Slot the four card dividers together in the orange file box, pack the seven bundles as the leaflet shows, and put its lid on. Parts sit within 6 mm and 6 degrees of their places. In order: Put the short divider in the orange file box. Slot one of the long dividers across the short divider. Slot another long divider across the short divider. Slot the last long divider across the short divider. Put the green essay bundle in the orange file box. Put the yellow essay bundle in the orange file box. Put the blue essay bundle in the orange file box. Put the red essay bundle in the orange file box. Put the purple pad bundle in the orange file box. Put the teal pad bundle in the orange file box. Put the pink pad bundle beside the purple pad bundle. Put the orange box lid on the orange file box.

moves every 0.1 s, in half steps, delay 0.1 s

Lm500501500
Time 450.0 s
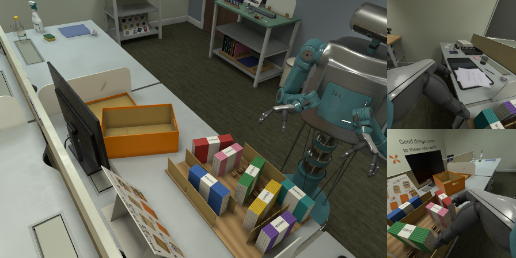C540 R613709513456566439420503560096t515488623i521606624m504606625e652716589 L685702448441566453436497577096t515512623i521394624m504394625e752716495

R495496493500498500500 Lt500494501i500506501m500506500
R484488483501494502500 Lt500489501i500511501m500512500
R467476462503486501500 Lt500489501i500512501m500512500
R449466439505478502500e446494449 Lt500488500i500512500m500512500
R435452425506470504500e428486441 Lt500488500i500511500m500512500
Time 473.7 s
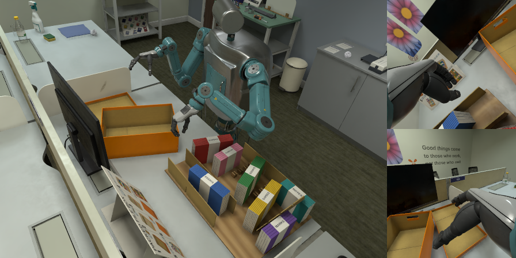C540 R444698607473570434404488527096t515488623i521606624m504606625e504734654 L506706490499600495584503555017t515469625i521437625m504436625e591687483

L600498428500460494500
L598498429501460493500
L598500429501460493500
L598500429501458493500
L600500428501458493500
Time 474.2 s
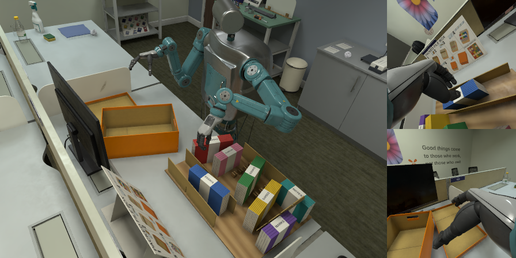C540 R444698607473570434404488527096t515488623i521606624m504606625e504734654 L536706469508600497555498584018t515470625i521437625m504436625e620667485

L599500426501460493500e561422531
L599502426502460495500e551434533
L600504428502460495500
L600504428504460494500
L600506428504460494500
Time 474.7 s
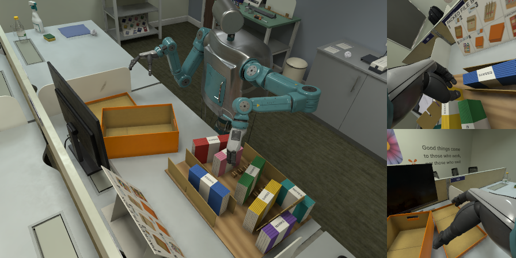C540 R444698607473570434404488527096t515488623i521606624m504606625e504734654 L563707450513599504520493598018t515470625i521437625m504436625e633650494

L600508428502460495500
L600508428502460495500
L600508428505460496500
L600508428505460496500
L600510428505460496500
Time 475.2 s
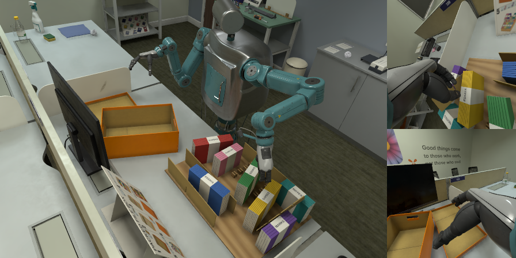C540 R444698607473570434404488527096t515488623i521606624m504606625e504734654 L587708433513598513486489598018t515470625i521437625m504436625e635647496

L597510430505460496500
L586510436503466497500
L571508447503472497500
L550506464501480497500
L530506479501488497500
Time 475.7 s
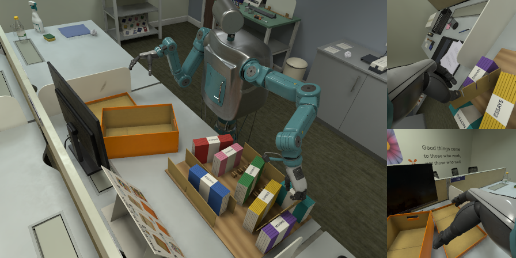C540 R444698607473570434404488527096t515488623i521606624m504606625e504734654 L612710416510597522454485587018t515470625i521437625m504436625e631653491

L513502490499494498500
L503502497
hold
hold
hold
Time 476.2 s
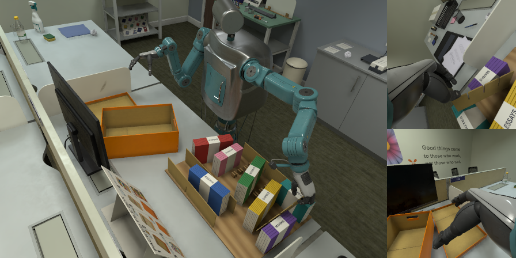C540 R444698607473570434404488527096t515488623i521606624m504606625e504734654 L616711413509597522448485584018t515470625i521437625m504436625e629656490

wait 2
L498510501
L496522502
L493538505
L490552506498500501500
L489556509
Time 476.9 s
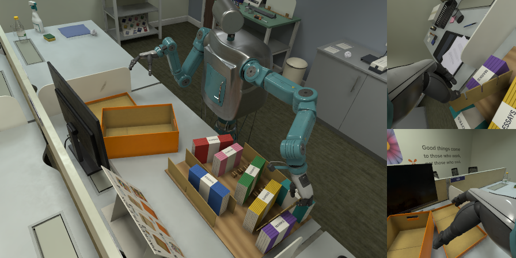C540 R444698607473570434404488527096t515488623i521606624m504606625e504734654 L615717413509597522448486584018t515470625i521437625m504436625e629657490

L490554508499502503500
L493544505
L497534503
L497528503
L497526503t500497500i500502500m500502500
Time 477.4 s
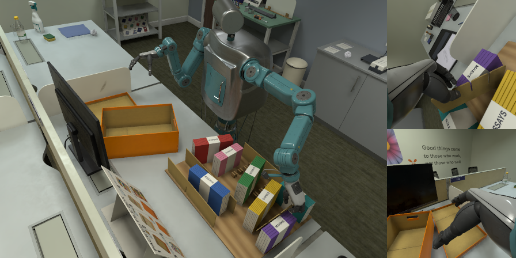C540 R444698607473570434404488527096t515488623i521606624m504606625e504734654 L613729415508597521449486585018t515470625i521437625m504436625e628658489

L499524503t500496499i500501500m500501500
L499520503t501492498i499504499m500502499
Lt500499500i499500500m499500500
L500504500t500496499i500502499m500501499
Lt500493498i500504499m500502500
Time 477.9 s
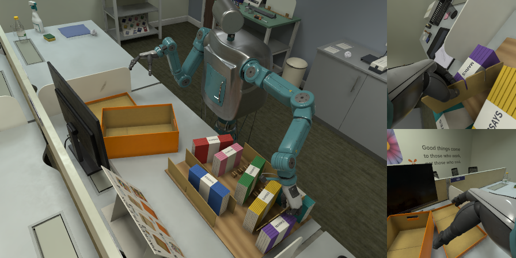C540 R444698607473570434404488527096t515488623i521606624m504606625e504734654 L612734416508597521449486585010t516464623i521440625m504438625e628660489

L500500500t500498501i500503501m500504501
Lt500500501m500503501
Lt500501502i500502501m500504501
Lt500497501i500505500m500505500
Lt500496500i500506500m500506500
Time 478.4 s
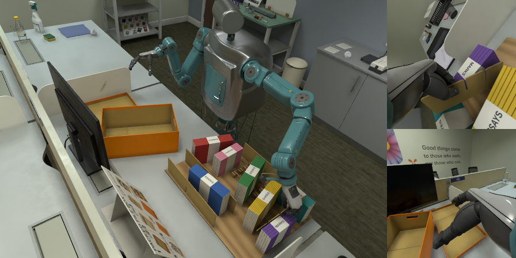C540 R444698607473570434404488527096t515488623i521606624m504606625e504734654 L612734416508597521449486585005t515462624i521443626m504442626e628660489

Lt500495500i500506500m500506500
Lt500495498i500503498m500501499
Lt501489496i500505497m500502498
Lt501484494i499507496m501503497
hold
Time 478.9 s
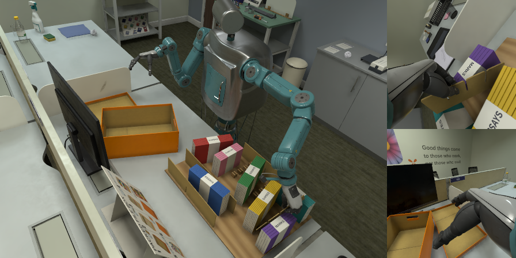C540 R444698607473570434404488527096t515488623i521606624m504606625e504734654 L613734416508597521449486585000t515460625i521446626m504445626e628660489

Li499510497m500505498
Lm500505498
Li500510496
hold
hold
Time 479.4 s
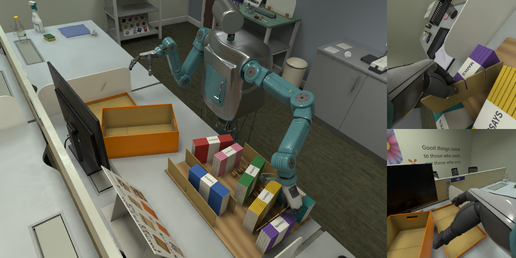C540 R444698607473570434404488527096t515488623i521606624m504606625e504734654 L613734416508597521449486585000t515459625i521446626m504445625e628660489

L500488500
L500472500
L500446500
L500426500
L500416500
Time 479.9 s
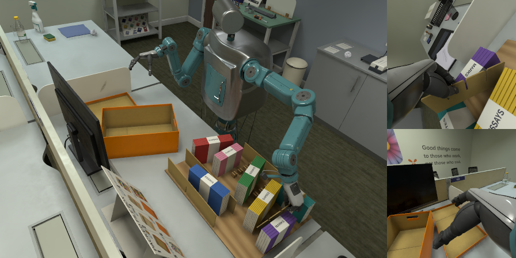C540 R444698607473570434404488527096t515488623i521606624m504606625e504734654 L613728416509597521449486585000t515459625i521446625m504445626e629657490

L500414500
L500412500
L500412500
L500414500
L500420500e494504496
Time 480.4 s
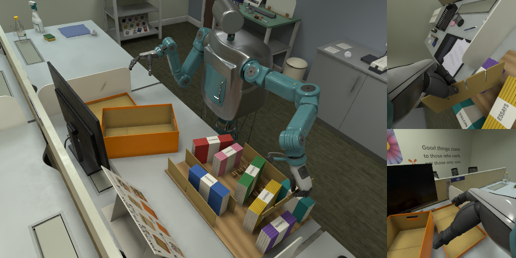C540 R444698607473570434404488527096t515488623i521606624m504606625e504734654 L613705416508597521449486585000t515459625i521446625m504445626e631652492

L500442500
L500464500
L500482500
hold
hold
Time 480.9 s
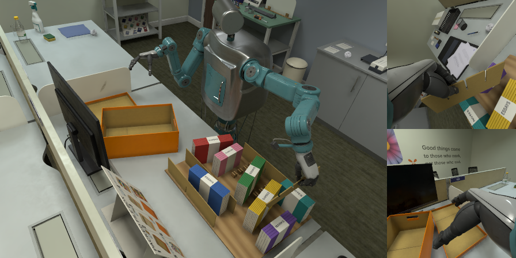C540 R444698607473570434404488527096t515488623i521606624m504606625e503734654 L613691416508597521449486585000t515459625i521446625m504445626e629652491

hold
hold
Lt502486495
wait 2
L457502531497510503500
L414508564494522507500
L397512581493528509500
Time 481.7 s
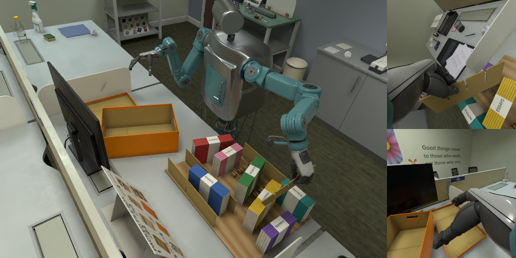C540 R444698607473570434404488527096t515488623i521606624m504606625e503734654 L606691420508598519454487588000t516459625i521446625m504445626e631651492

L397514581496528510500
L397514580496528510500
L397512580496528510500
L397512580496528512500
L395512580496528512500
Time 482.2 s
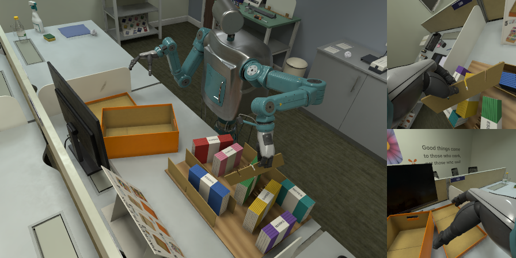C540 R444698607473570434404488527096t515488623i521606624m504606625e503734654 L576695443503599511482490598000t516459625i521446625m504445626e636648496

L394512578496528512500
L396512578498528512500
L396512578498530512500
L397512580498530512500
L396512578498528512500
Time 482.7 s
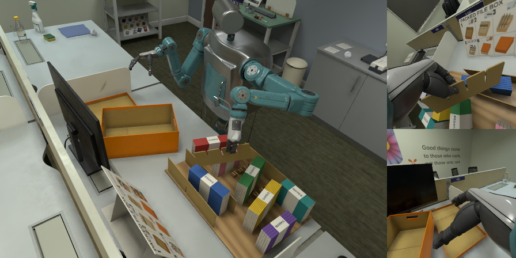C540 R444698607473570434404488527096t515488623i521606624m504606625e503734654 L551698462497600508507492599000t516459625i521446625m504445626e628657490

L398514577500528511500
L398514577500528511500e402580478
L398512577501528513500
L398512577501528513500
L398514577500528511500
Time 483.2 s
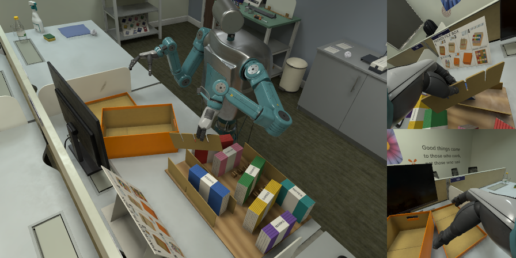C540 R444698607473570434404488527096t515488623i521606624m504606625e504734654 L523701483488599509533495594000t516459625i521446625m504445626e604679482

L396512578503528512500
L398512577503528512500
L399514576503528512500
L398512577503528512500
L397512575505528511500e422518530
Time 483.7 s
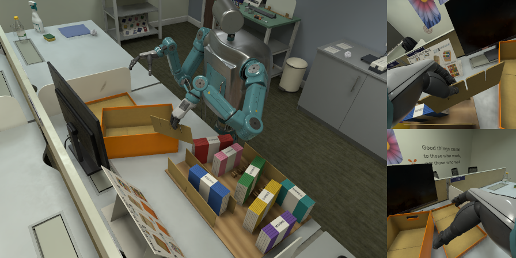C540 R444698607473570434404488527096t515488623i521606624m504606625e504734654 L495704504482597515556498583000t516459625i521446625m504445626e578691486

L397512575505528511500e427512532
L399514574505528513500
L397514575505528513500
L397514575506526510500
L399514574506526510500
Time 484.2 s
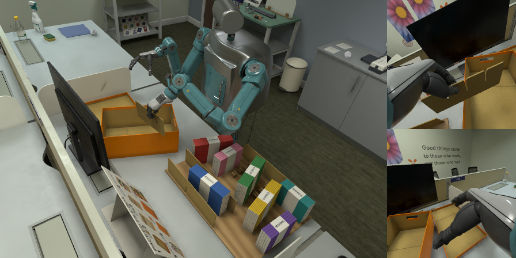C540 R444698607473570434404488527096t515488623i521606624m504606625e504734654 L467707525478594524576501565000t516459625i521446625m504445626e557695496

L408512566506524510500
L422510556506522510500
L444506538503516507500
L467506520502508506500
L486504508e494496502
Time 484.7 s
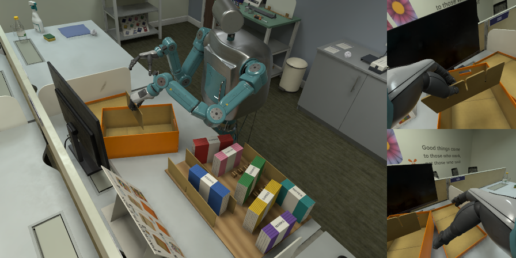C540 R444698607473570434404488527096t515488623i521606624m504606625e504734654 L446710540477592533587504549000t516459625i521446625m504445626e541695509

L496502502
hold
L499498498
L499500498
L499500498500502500500
hold
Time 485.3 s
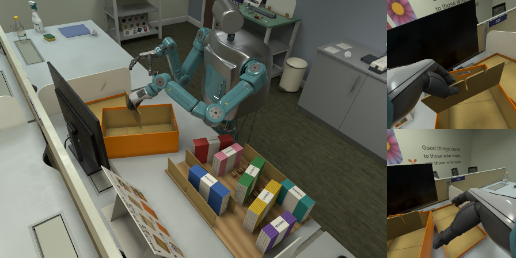C540 R444698607473570434404488527096t515488623i521606624m504606625e504734654 L445710541477591533587504549000t516459625i521446625m504445626e541695509

hold
hold
L502510499
L502520499501502502500
L502530499
L502538499
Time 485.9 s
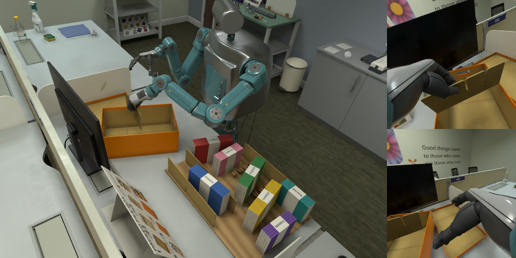C540 R444698607473570434404488527096t515488623i521606624m504606625e504734654 L445712540477591534587505548000t516459625i521446625m504445626e542696508

L499548498500508500500
L496558500500516500500
L493564499500520500500t503486495
L492566497502524499500
L492566497502526499500
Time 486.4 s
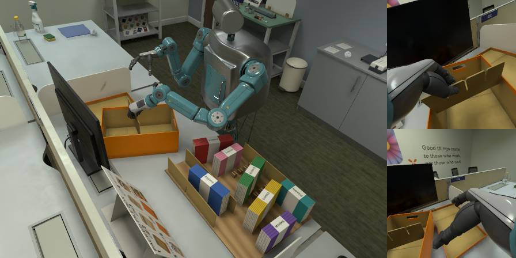C540 R444698607473570434404488527096t515488623i521606624m504606625e504734654 L445726540480591536592505539000t516459625i521446625m504445626e545701509

L492566497500524500500
L495560498501516502500
L498554501501510502500
L500548500
L500542500
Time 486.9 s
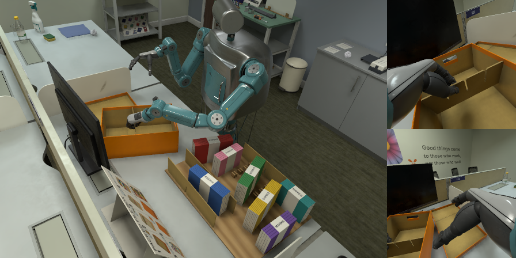C540 R444698607473570434404488527096t515488623i521606624m504606625e504734654 L444742540487591540597505522000t516459625i521446625m504446625e545705512

L500536500
L500528500
L500514500
L500506500
hold
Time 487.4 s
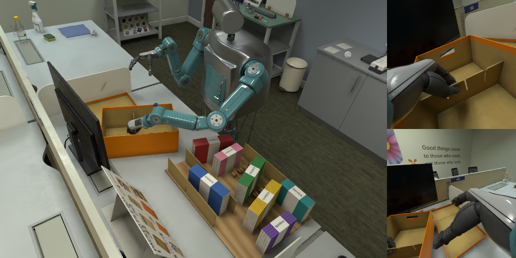C540 R444698607473570434404488527096t515488623i521606624m504606625e504734654 L443750540487591540597505522000t516459625i521446625m504446625e546708514

hold
L500500500
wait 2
L500504500498502501500
L500506500
L500508500
L500508500
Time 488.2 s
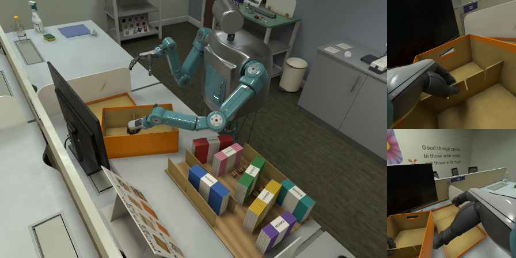C540 R444698607473570434404488527096t515488623i521606624m504606625e504734654 L443752540486591539598505521000t516459625i521446625m504446625e546708514

L500506500
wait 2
Lt501493498i499505499m500502499
Lt499500500i500501500m500501500
Lt500501500i500499500m500499500
Lt500502500i500498500m500498500
Lt500502500i500497500m500497500
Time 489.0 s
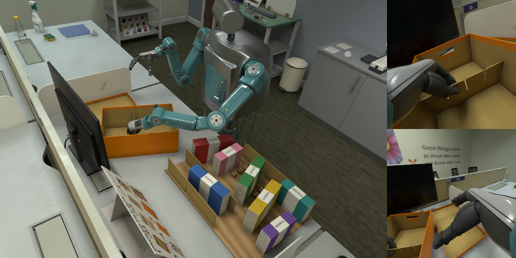C540 R444698607473570434404488527096t515488623i521606624m504606625e504734654 L443752540486591539598506521001t516461625i521445626m504445626e546709515

Lt500502500i500497500m500497500
Lt500504500i500497500m500497500
hold
Lm500499500
hold
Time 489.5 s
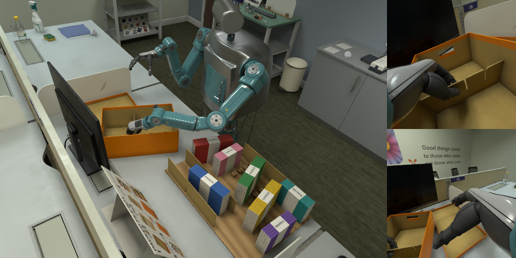C540 R444698607473570434404488527096t515488623i521606624m504606625e504734654 L443753540486591539598505521009t516465625i521441626m504441626e546709515

Lt499500500
hold
hold
hold
Lt500504500i500496500m500496500
Lt500506500i500494500m500494500
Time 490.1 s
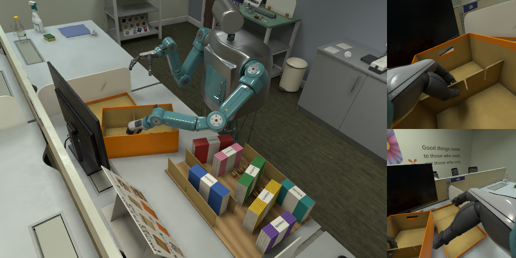C540 R444698607473570434404488527096t515488623i521606624m504606625e504734654 L443752540486591539598505521010t515466625i521441626m504441626e546709515

hold
hold
hold
hold
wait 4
L500490500
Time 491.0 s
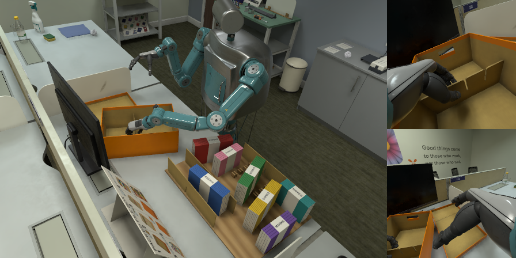C540 R444698607473570434404488527096t515488623i521606624m504606625e504734654 L443752540486591539598505521022t515471625i521435626m504435626e546709515

L500478500e497486488
L500464500e498482486
L500454500
L500438500
L500422500
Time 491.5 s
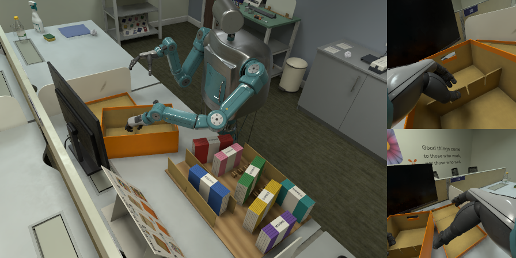C540 R444698607473570434404488527096t515488623i521606624m504606625e504734654 L443744540486591539598506521022t515471625i521435626m504435626e545706512

L501416497
L510422492497498499500t500501500m500499500
L533442469490494496500t500507500i500494500m500494500
L560462445484490493500t500512500i500488500m500488500
L579480429480488493500t500516500i500484500m500484500
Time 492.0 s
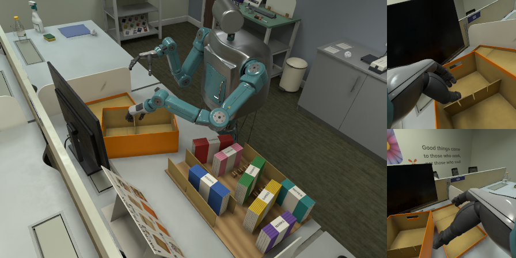C540 R444698607473570434404488527096t515488623i521606624m504606625e504734654 L450724533487594532597505525033t515477625i521429626m504429626e549698503

L585488424478486494500t500516499i500484499m500484499e569486441
L589492422477484492500
L588492420478484489500m500495500
L588494420478484488500
L588496420478484488500
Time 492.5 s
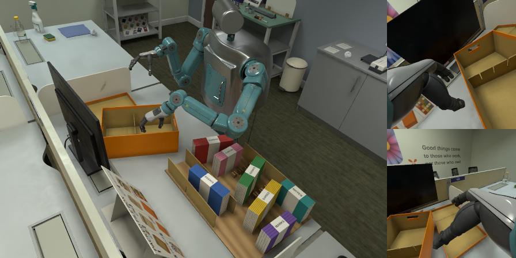C540 R444698607473570434404488527096t515488623i521606624m504606625e504734654 L471722514490599513593505536064t515492624i521414625m504414625e564695492

L588498420478486488500
L587500418479486487500
L587502418479484487500e573468477
L588502420479484485500
L586502421479484485500
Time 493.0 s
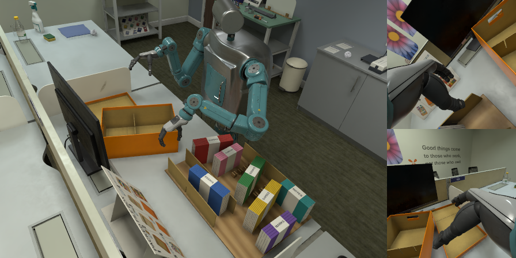C540 R444698607473570434404488527096t515488623i521606624m504606625e504734654 L495722491500600492587504549064t515493624i521414625m504414626e584689484

L586506421481484484500
L586506419481484484500
L586508419481484484500
L586510421481486484500
L585512422482486483500
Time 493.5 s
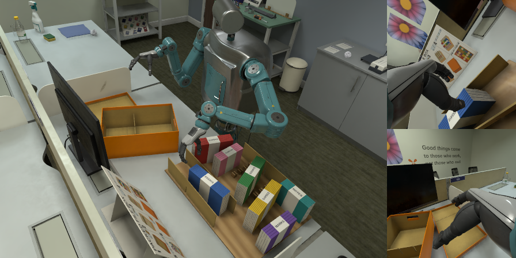C540 R444698607473570434404488527096t515488623i521606624m504606625e504734654 L522724467518595474579502561064t515493624i521414625m504414626e605680482

L575510430485486485500
L562508442486488488500
L542506459490492491500
L524504475494494496500
L512502488
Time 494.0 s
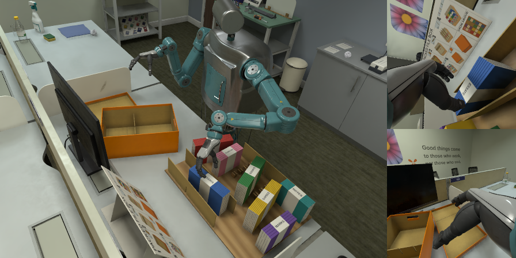C540 R444698607473570434404488527096t515488623i521606624m504606625e504734654 L536725453529590466573502568064t515493624i521414625m504414626e613675483

L505500496499500498500
hold
hold
hold
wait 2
L500514500
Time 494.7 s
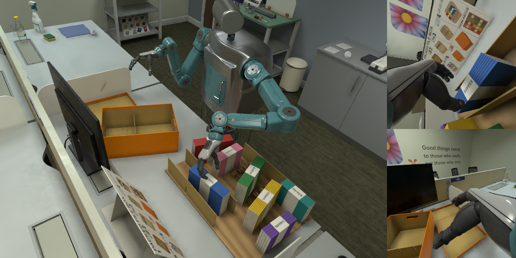C540 R444698607473570434404488527096t515488623i521606624m504606625e504734654 L537726452530589466573501568064t515493624i521414625m504414626e614675484

L500530500
L500540500
L500542500501500502500
L500540500
L498532501t500495500i500504500m500503499
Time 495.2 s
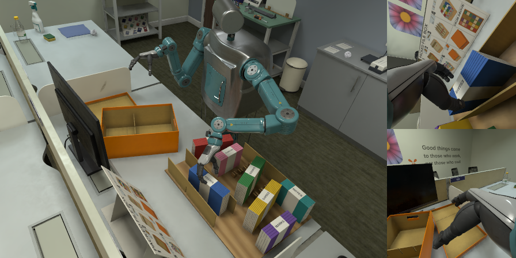C540 R444698607473570434404488527096t515488623i521606624m504606625e504734654 L537735452530589466573502568064t515493624i521414625m504414626e613677484

L500526500i500503500m500501499
L500520500t501486499i499508500m500504499
L500512500t500498500i500503500m500503500
Lt501491500i500507500m500504500
Lt500504501i500499501m500502501
